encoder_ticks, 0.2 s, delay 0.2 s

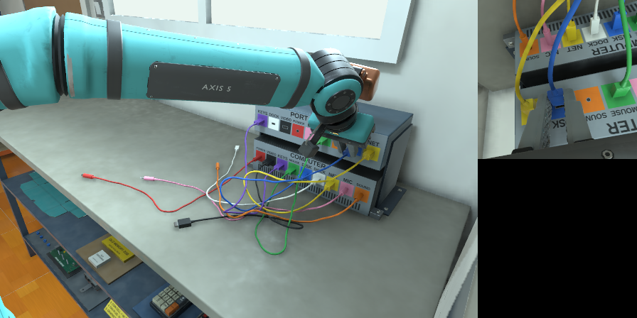R joints 28 -1 100 26 46 -41, 721 -275 173, 66 0 -75, 0 100 0, 16. Base. Camera 99 -491 465, 68 57 -46, 65 -76 1
2369,2033,3189,2339,2576,1587,16,0,0,2048

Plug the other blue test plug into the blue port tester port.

2364,2043,3179,2335,2575,1593,0,0,0,2048
